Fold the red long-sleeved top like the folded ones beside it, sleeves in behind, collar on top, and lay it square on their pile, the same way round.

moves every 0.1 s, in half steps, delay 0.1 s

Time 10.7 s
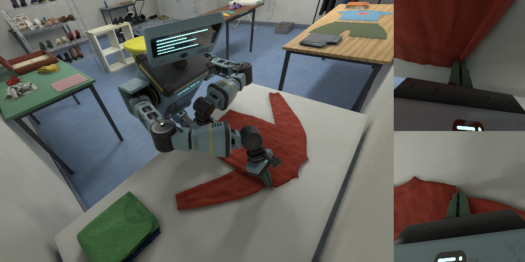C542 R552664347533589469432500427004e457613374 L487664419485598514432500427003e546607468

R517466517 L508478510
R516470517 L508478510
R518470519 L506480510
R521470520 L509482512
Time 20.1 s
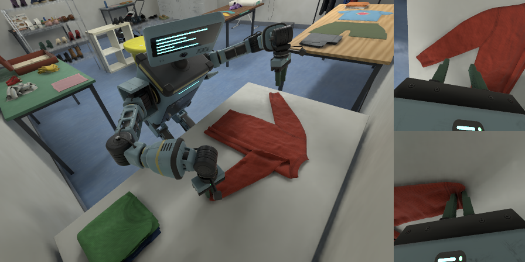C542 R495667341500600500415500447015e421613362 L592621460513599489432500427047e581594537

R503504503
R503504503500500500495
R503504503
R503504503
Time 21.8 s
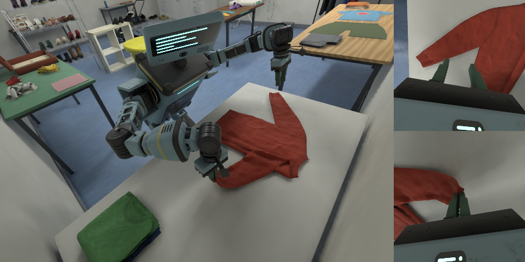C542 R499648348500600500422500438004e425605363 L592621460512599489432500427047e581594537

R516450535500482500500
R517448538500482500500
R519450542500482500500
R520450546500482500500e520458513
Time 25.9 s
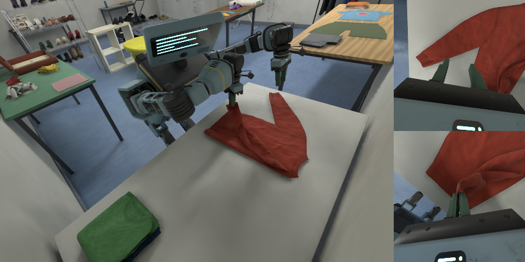C542 R529636442500600500538500407004e473592391 L592621459512599489432500427047e581594537

R486546508500492500500
R482558509500492500500e497524488
R480562510500492500500e497526488
R480562510500492500500e499530487
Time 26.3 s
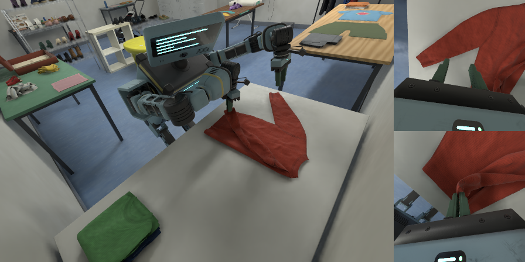C542 R526646444500600500543500410004e473596389 L592621459512599489432500427047e581594537

R482564509500492500500e497532488
R483562507500494500500
R487548505500496500500
R491536504500496500500
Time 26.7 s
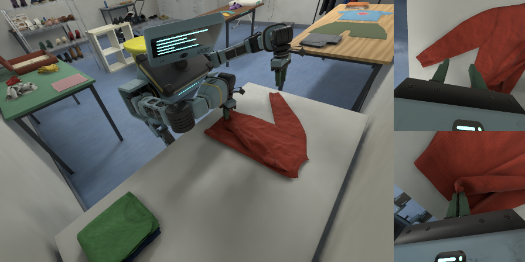C542 R522659446500600500547500412004e473603387 L592621459512599489432500427047e581595537

R494518502
R498506501
hold
hold
R500500500500500500518 L504500488497500499500
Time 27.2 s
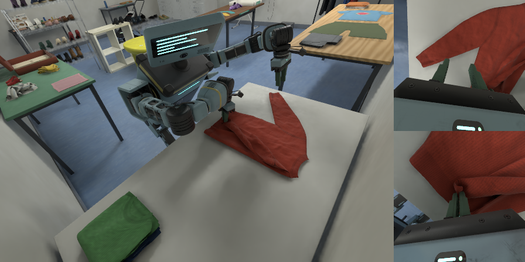C542 R521663446500600500548500412004e473605386 L592621459513599489432500427047e581595537

L509502473497500497500
R497500503 L515504455497500497500
R494500507 L517508446496500495500e496490457
R493496514 L519510445496500495500
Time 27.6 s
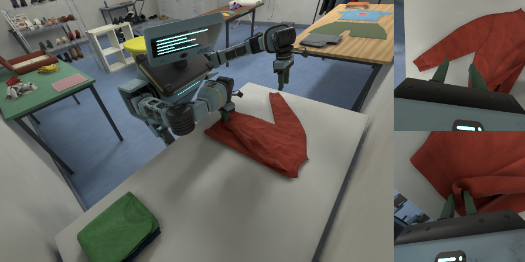C542 R520663447500600500548500412022e473605386 L595622452514598486432500427047e581595533

R490490519500500500505 L518510448496500495500
R492480518 L517516450496500495500
R496470517 L517516450495500493500
R501468513501508502500 L516518453493500494500
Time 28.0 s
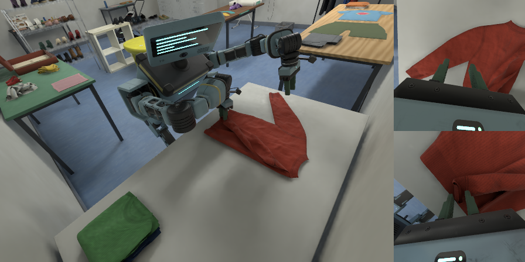C542 R519659450500600500548500412027e474604388 L599624441518597484432500427047e580594523

R505470507501516502503 L516518455494500496500
R509468507500526504500 L515520457496500495500
R511462511499532507500 L513522458496500495500
R511464513498536505500 L512524461495500493500
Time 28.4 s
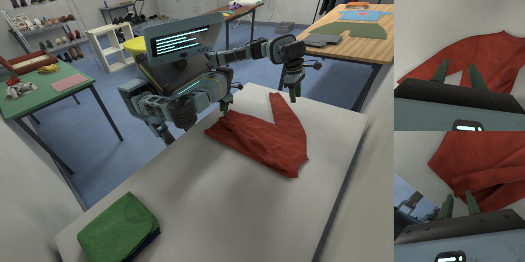C542 R520651453497600500531501405030e476598392 L602629430521596480432500427047e578597514

R513470512500536504504 L513524463495500493500
R514476514500536504500 L512524465494500496500
R515482516499536507500 L511526468494500496500
R515488516499536507500e511484522 L510528470496500495500
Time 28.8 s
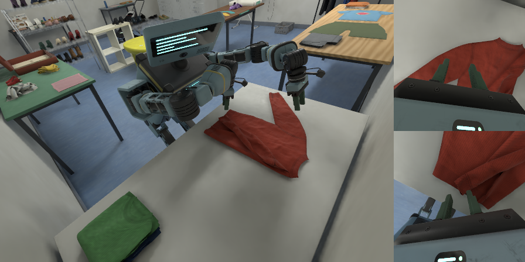C542 R524645456492600500504501400034e479595396 L605635422525594476432500427047e577599509

R513492516500536504503 L509528473496500495500
R513498516500536504500 L509528473496500495500
R514504518502536506500 L507528475496500495500
R514512518502536506500 L506530478496500495500
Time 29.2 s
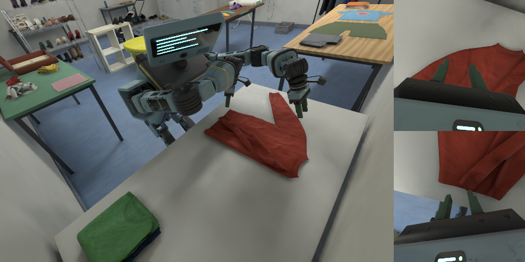C542 R526645459489599503480500402037e481593400 L607640417528592474432500427047e576602506

R516518517502536506500 L508532482494500496500
R517524521502536506500 L506536483496500495500
R517532521502536506503 L505540485496500495500
R515538522504536505500 L503544486497500497500
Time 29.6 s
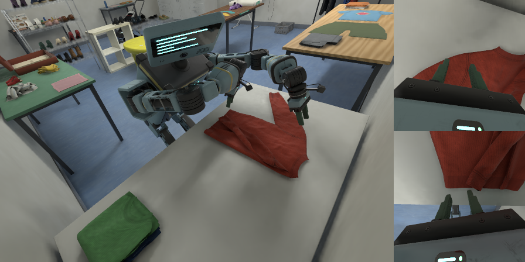C542 R530649463486599508453500412037e483595403 L608648413531591471432500427047e576606504

R517540521503534503500 L504544488497500497500
R514538518501528504500 L503538490497500497500
R510528513501520504500e507508508 L502526495
R505514507501510502500 L500514500
